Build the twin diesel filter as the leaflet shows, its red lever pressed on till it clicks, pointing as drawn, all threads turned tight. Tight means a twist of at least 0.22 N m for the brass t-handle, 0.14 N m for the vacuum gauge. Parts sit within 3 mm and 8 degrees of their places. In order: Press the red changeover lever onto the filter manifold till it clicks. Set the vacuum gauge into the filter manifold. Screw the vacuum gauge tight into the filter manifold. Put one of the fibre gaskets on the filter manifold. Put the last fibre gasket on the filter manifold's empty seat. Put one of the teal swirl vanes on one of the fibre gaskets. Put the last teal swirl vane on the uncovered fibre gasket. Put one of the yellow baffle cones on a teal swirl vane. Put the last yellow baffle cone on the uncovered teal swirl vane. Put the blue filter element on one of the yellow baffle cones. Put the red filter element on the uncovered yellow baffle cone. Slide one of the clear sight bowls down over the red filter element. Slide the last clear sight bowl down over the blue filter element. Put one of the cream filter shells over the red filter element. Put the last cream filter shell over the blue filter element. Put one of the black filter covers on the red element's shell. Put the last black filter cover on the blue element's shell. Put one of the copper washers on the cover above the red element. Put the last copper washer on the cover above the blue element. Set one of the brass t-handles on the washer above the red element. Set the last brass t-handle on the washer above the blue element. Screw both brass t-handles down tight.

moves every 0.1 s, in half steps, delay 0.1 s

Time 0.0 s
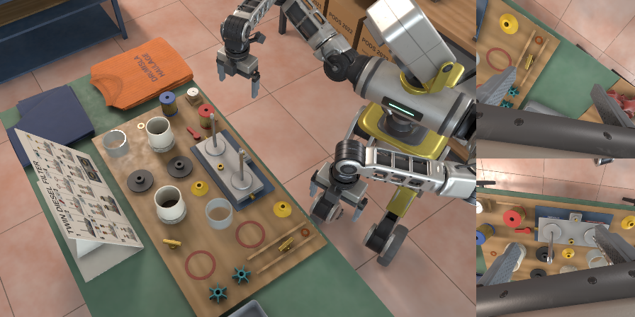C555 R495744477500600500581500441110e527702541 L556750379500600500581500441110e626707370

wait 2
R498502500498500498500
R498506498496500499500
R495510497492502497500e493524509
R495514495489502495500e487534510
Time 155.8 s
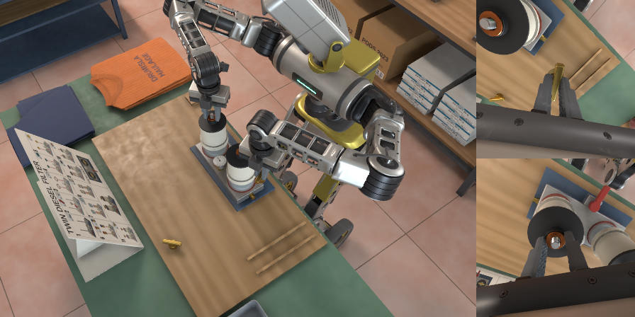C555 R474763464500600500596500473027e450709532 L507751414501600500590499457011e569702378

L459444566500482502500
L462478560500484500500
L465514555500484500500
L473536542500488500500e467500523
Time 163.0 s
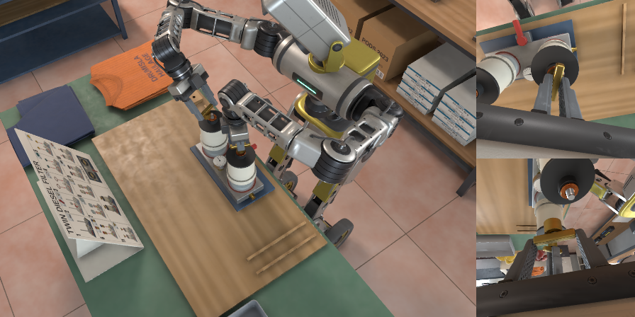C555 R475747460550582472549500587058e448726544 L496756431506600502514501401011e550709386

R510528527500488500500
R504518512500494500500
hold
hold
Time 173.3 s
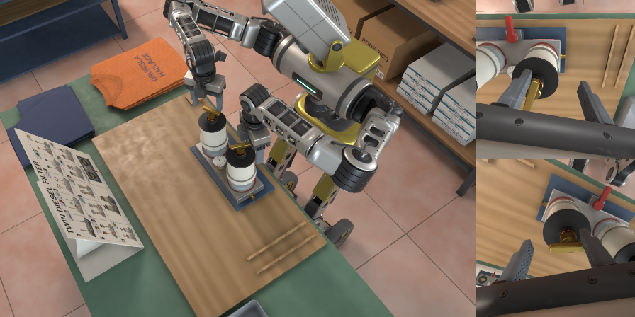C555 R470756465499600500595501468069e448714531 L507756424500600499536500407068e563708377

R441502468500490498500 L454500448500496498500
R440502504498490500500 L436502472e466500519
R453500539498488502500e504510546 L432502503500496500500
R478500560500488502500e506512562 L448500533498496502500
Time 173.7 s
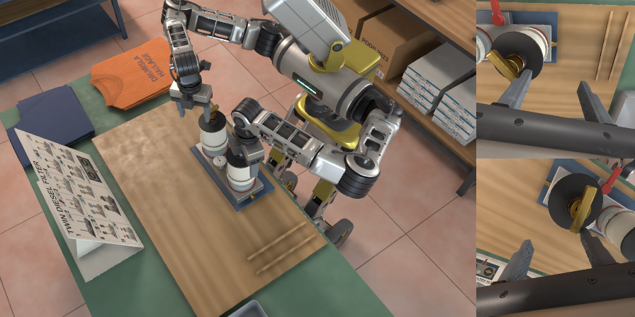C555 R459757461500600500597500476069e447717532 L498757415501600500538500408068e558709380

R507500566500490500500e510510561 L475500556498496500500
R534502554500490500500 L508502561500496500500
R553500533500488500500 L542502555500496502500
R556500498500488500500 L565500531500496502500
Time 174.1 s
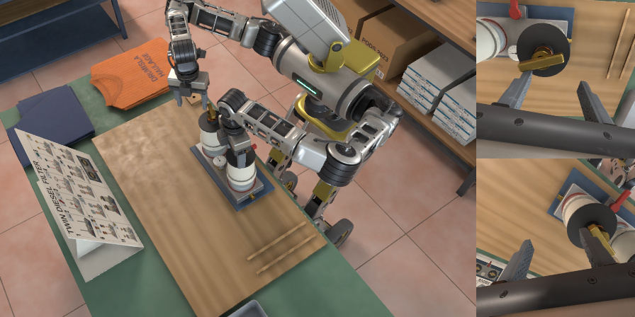C555 R463757473500600499599500485068e449718542 L496757428500600499542499409068e553707384

R549500463502488500500 L573500502
R530500437502488500500 L557500474502498500500
R504500425500488498500 L531500449502496498500
R475500433500490498500 L498500440500496498500
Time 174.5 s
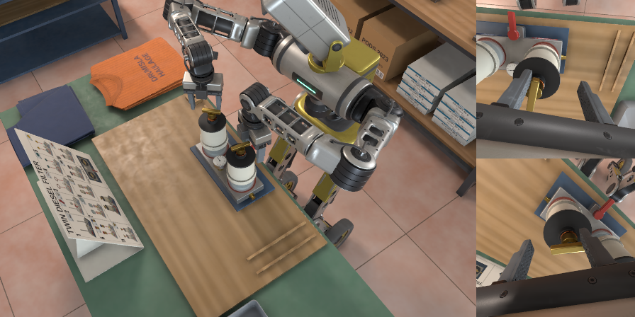C555 R470757463500600500600500494069e447715530 L508757424500600500544500410068e563708378

R451502452500490500500e498498468 L464500442500496498500
R442502486498488500500 L441502464
R444500522498488500500 L432502491500496500500e455500524
R463502552500490500500 L442502522e452490533
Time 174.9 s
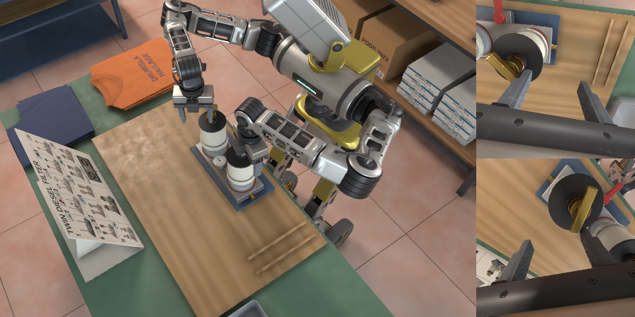C555 R461757457500600500600500502069e447716528 L500757416501600500545500411068e559710379

R489502566500490502500 L464500549498496500500
R517500562500488502500 L498500561
R540500545500488500500 L533500562500496502500
R556500512500488500500 L558500542500496502500
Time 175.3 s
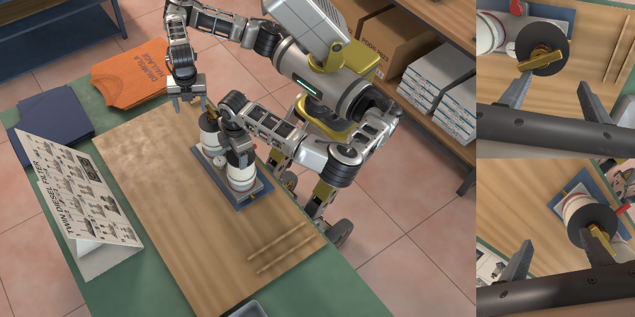C555 R460757470500600500600500510068e448719539 L495757425501600499548499412067e553708384

R560500480502488500500 L571500515
R546500449502488500500 L562500483500498500500
R522500428500490498500e494480428 L542500454502496500500
R494500426500490498500e497484436 L510500440502496498500
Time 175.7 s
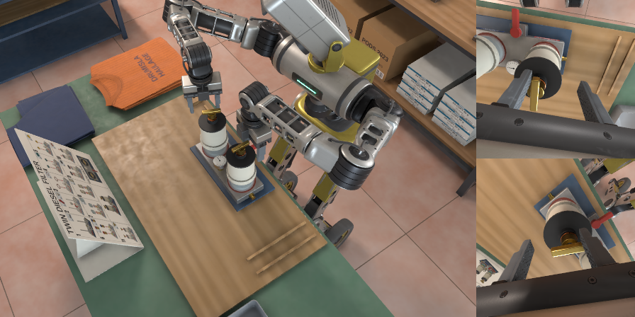C555 R470757464499600500598501518068e447716529 L508757427500600499550499413068e563708378

R468500442500490500500 L475502439500496498500
R448502471498490500500 L448502457500496498500
R440502506498488500500 L431502483500496500500
R451502537500488500500 L439502510
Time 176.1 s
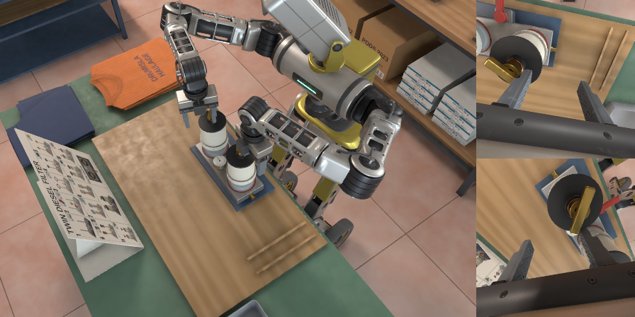C555 R463757454500600500597500526069e447716524 L502757416501600500553500415068e560710378

R470500561500490500500 L460500536498498500500e460488530
R499500565500490500500 L483500541
R528500557500488502500 L498500533500498502500
R548502528500488502500 L507494519500498502500
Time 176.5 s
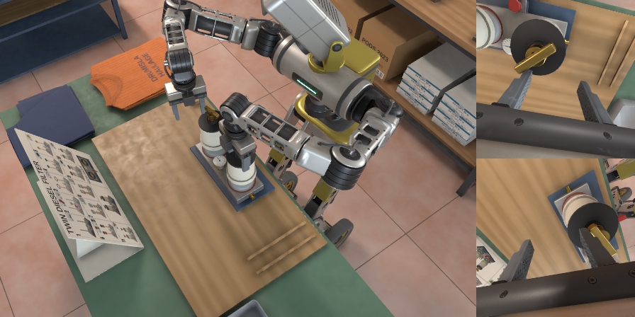C555 R459757466500600500594500534068e447719536 L494758422501600499554499416067e554708383

R560500494500488500500 L505484507
R556500464502488498500e495482452 L504480512
R537500444502490500500e497478436 L505484524
R517500445500492500500 L507490533
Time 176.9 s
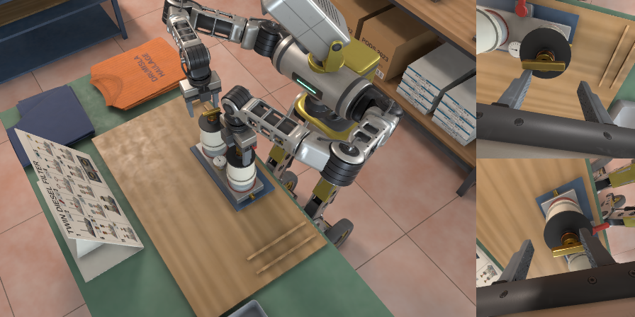C555 R470758462499600501590500543069e447716528 L496754426500600499555499416068e553706384

R503500463 L506494531
R496496482498498498500 L503496524
R495486495
R501480508
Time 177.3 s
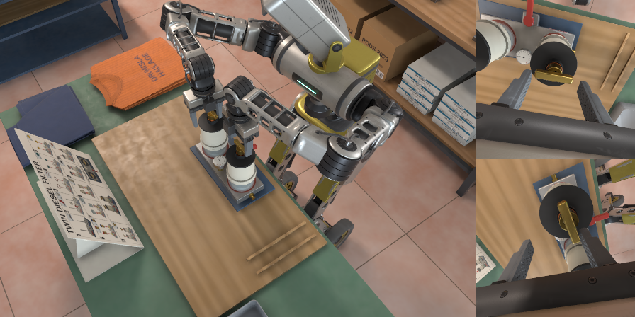C555 R471757457500600500589500545069e447715523 L496753431500600499554499416068e552705386

R512484527
R515490536
R513492535
R509496523
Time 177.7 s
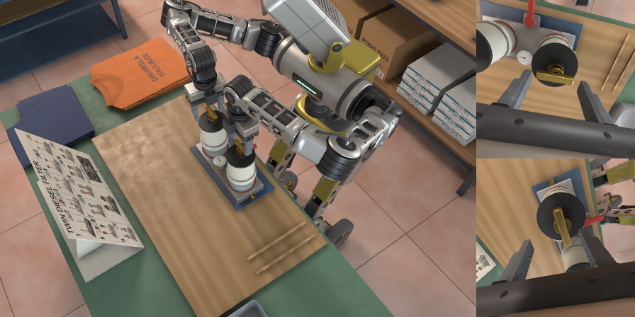C555 R473754463500600499589500545069e447715529 L496753431500600499554499416068e552705386

R503498510
R500500502
hold
hold
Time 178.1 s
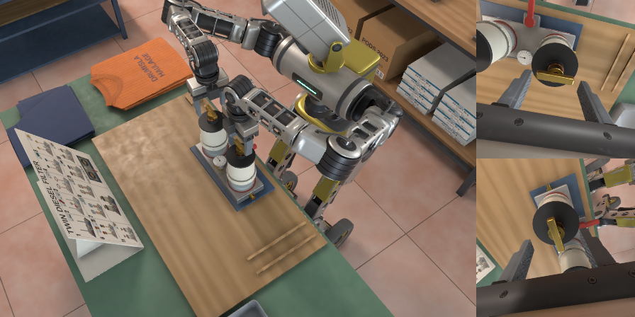C555 R474753464500600500589500545069e447715530 L496753431500600499554499416068e552705386

hold
hold
hold
R502500500
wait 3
R500502500500510500500 L500502500500482500500
R500508500500524500500 L500506500500460500500
R500514500500542500500 L500510500500434500500
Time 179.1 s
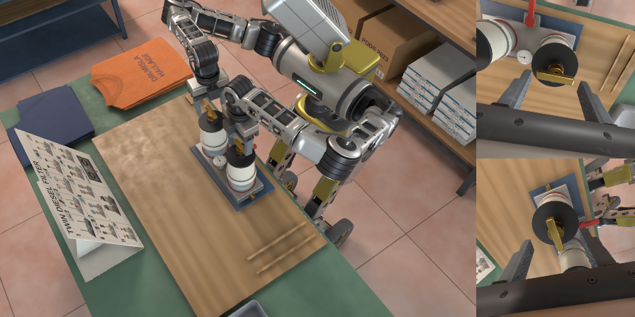C555 R474754464500600500593500538069e447715530 L496754431500600500566499425068e552705386

R500518500502556500500e501496506 L500512500500412500500e507480505
R500516502502548500500e503494506 L500512500500404500500e507476507
R500512500500532500500 L500512502500406500500e507480507
R500506500500516500500 L500512502500424500500e505486505
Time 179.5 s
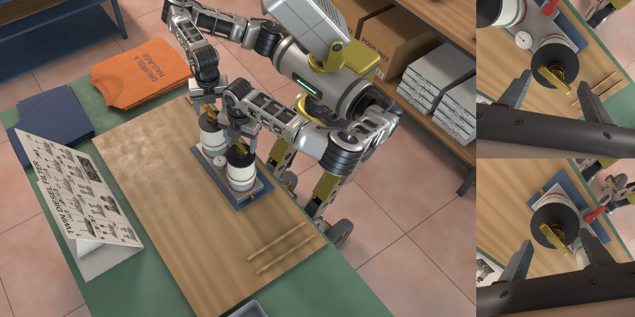C555 R474757464500600500600500507069e448714530 L496756431501600500597499474068e553701388

R500502500500504500460 L500508500500448502460
R500500500500500500460 L500502500500474502460
R500500500500500500460 L500500498500490500460
R500500500500500500464 L500500500500498500465
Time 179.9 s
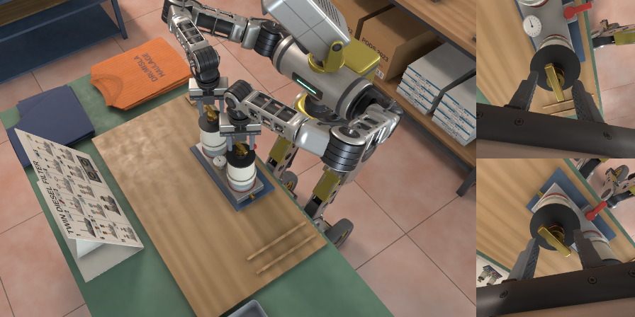C555 R474758464500600500600500502027e448714530 L496757431500600500600500507026e554699388

L500500500
hold
hold
hold
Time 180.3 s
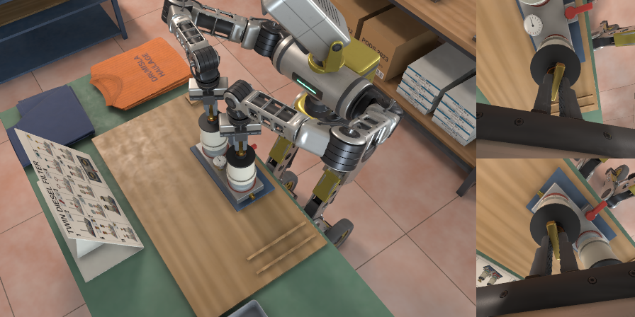C555 R474758464500600500600500503011e448714530 L496758431500600500600500507011e554699388

R500500500500502500500 L500500500500504500500
R500500500500518500500 L500500500500516500500
R500500500500540500500 L500500500500534500500
R500500500500566500500 L500500500500560500500
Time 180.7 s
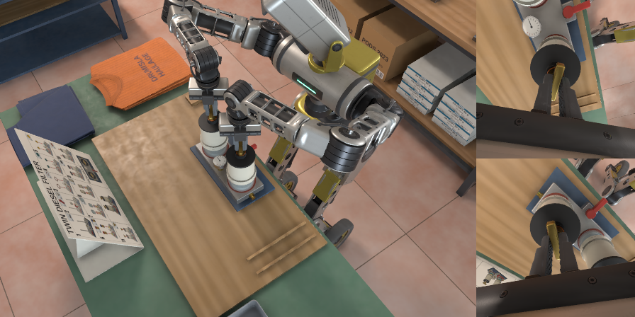C555 R474758464500600500599500488011e448714531 L496758431500600500600500495011e554700388

R500500500500588500500 L500500500500582498500
R500500500500598500500e507484505 L500500500500590498500e493518495
R500500500500598500500 L500500500500588500500
R500500500500580500500 L500500500500570500500
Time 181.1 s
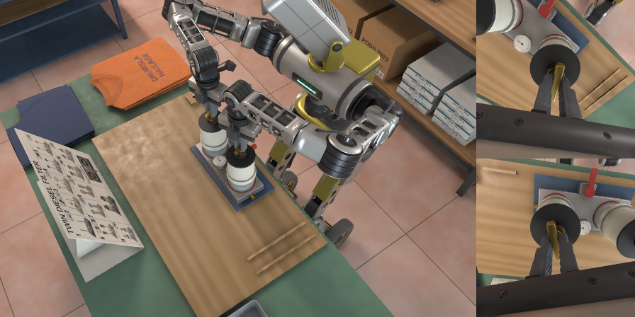C555 R474758464500600500564500423011e449711531 L496758431500600500573500432011e552705386

R502500500500556500500 L500500500500548500500
R502500500500530500500 L500500500500524500500
L500500500500508500500
hold
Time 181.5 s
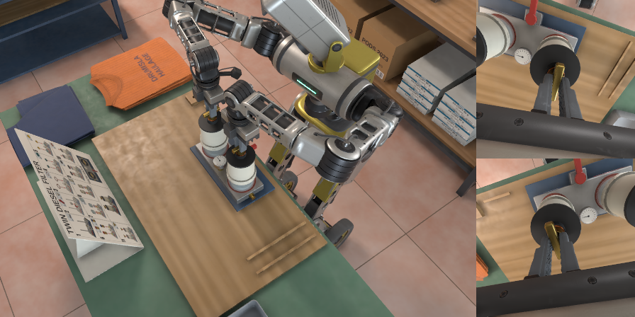C555 R474758464500600500551500414013e449711532 L496758431500600500561500421011e552707386

hold
R500500498500504500522
hold
R500500500
hold
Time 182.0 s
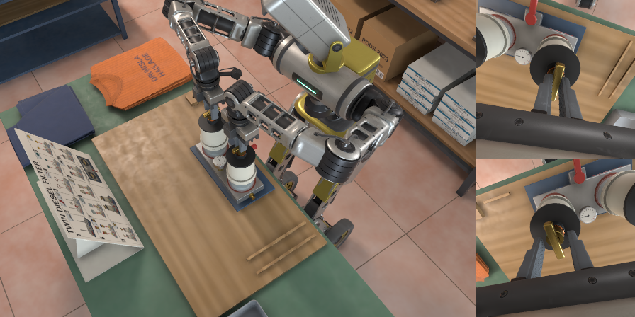C555 R474758464500600500549500413035e449710531 L496758431500600500561500421011e552707386

R500490502 L500500500500514500500
R498474502 L500500500500536500500
R489458512 L500500500500552498500
R475450526 L500500500500558498500
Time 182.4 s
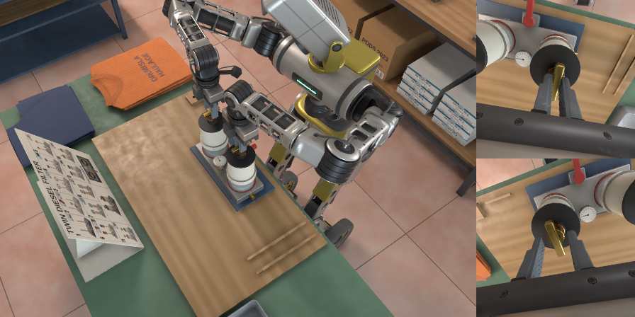C555 R473753465500600500549501413035e450709533 L496758431500600500542500409011e551708385

R456462544500500500517e509504551 L500500500500546498500
R440494561e508526572 L500500500500522500500
R433530570500500500540e509546580
R431562572500500500537e513560581
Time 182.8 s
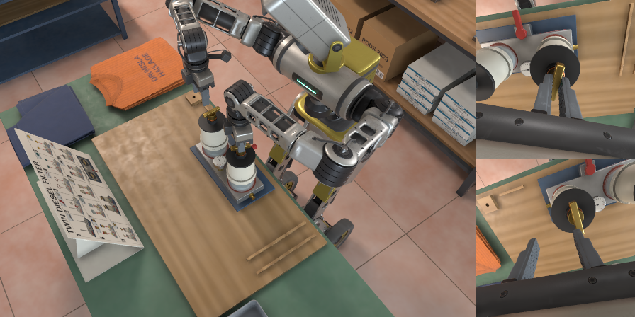C555 R461751477500600500549500413077e451714546 L496758431500600500522500402011e551710385

R433578570500500500513e519562578
R438580565
R449564553
R467544537
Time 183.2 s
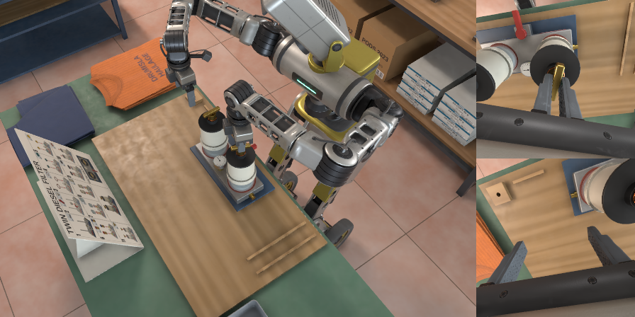C555 R449765490501600500549499413090e456726561 L496758431500600500522500402011e551710385

R482522519
R493508507
hold
hold
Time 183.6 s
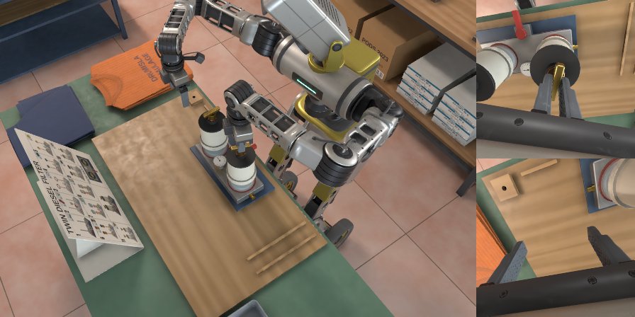C555 R445770493500600500549500413090e457728563 L496758431500600500522500402011e551710385

L500500500500524498500
L500500500500548498500e498504500
L500500500500558498500
L500500500500556500500
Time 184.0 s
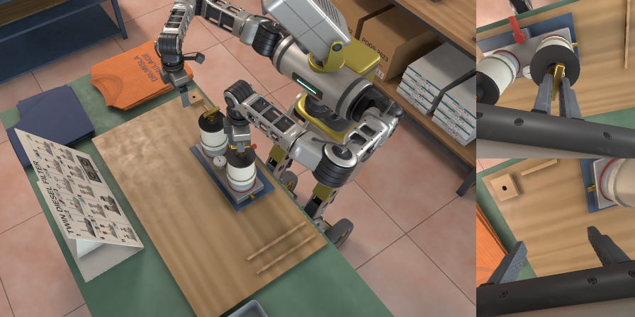C555 R445770493500600500549500413090e457728563 L496758431500600500500500400011e550711385

L500500500500536500500
hold
hold
L500500500500512500500
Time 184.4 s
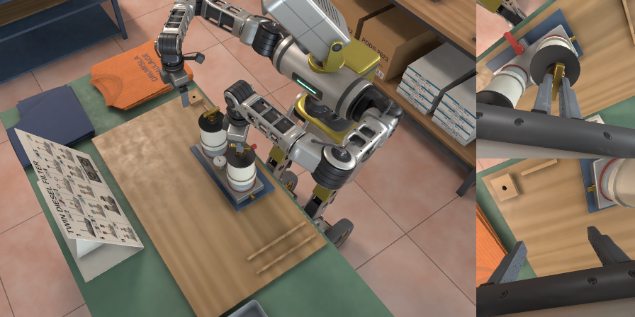C555 R445770493500600500549500413090e457728563 L496758431500600500480500402011e550712384

L500500500500522500500
L500500500500526500500
L500500500500524498500
L500500500500516498500
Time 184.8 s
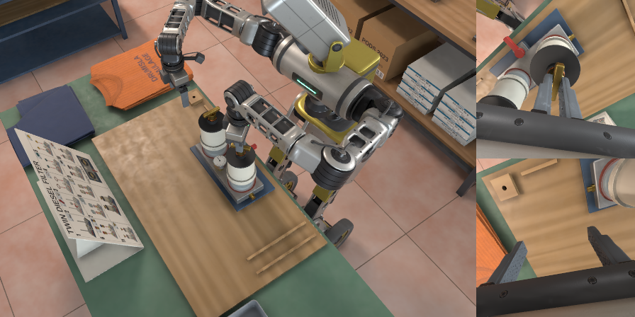C555 R445770493500600500549500413090e457728563 L496758431500600500467500405012e550713384

hold
hold
L500500500500504500522
hold
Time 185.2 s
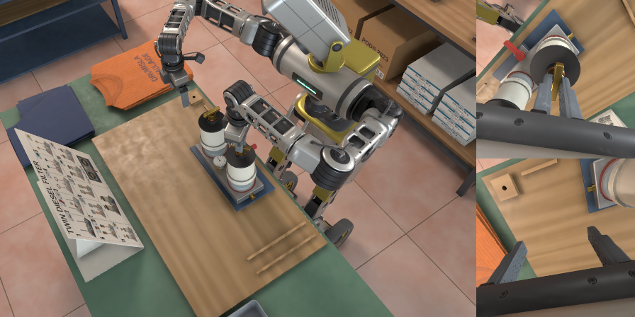C555 R445770493500600500549500413090e457728563 L496758431501600500464500407031e550713384

L500500500500504500500
hold
L500498500
L500484500500498500500
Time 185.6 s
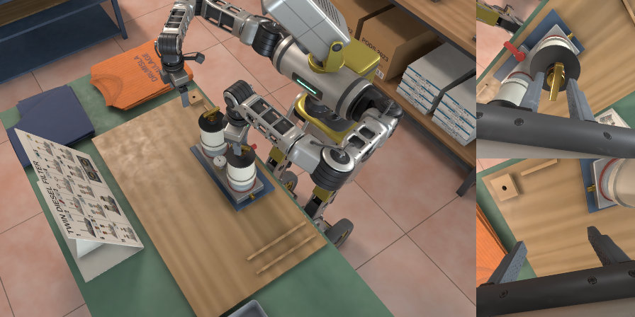C555 R445770493500600500549500413090e457728563 L496758431501600500463500407034e550713384

L502468498500494500500
L510450486500480500500
L518438471500462500540
L527432458500444500500e545458490
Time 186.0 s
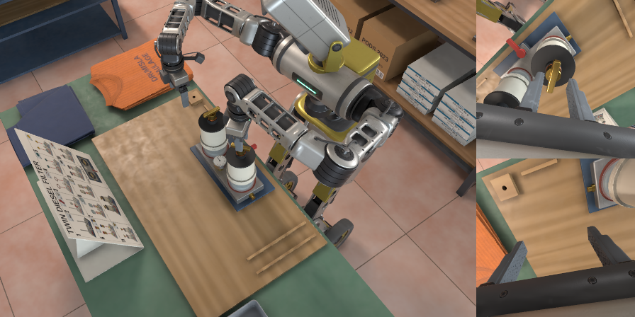C555 R445770493500600500549500413090e457728563 L498748428500600500477500403042e553708384

L534434451500432500540
R500500500 L533454449500432500518e559460486
L530476452500440500500e557464488
L523494463498454500500e543480490
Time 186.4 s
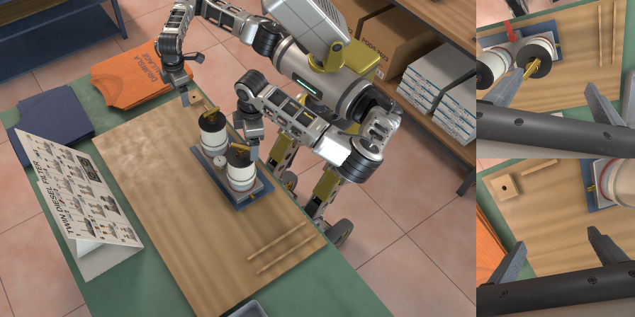C555 R445770493500600500549500413090e457728563 L506737417500600500530500404090e565699381

L515500478498470500500e525494493
L507502489500486498500
hold
L500500500500500500500
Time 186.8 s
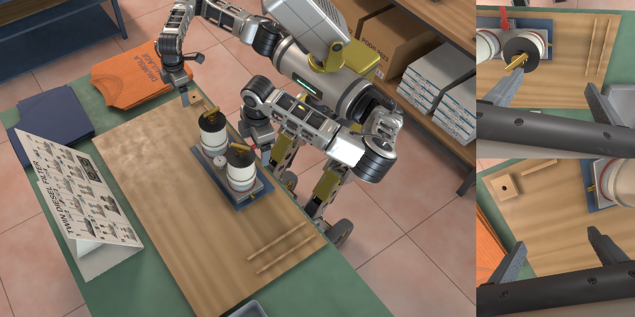C555 R445770493500600500549500413090e457728563 L507738415501600500539499408090e568699380

hold
L500500500
hold
hold
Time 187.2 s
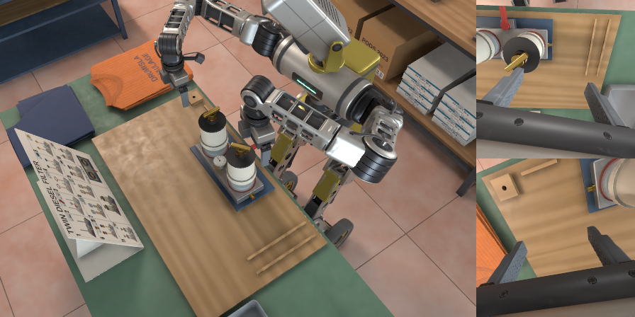C555 R445770493500600500549500413090e457728563 L507738415500600500539500408090e568699380

hold
hold
hold
hold
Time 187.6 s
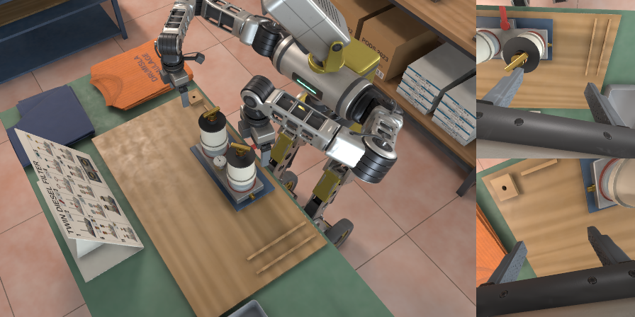C555 R445770493500600500549500413090e457728563 L507738415500600500539500408090e568699380

hold
hold
hold
hold
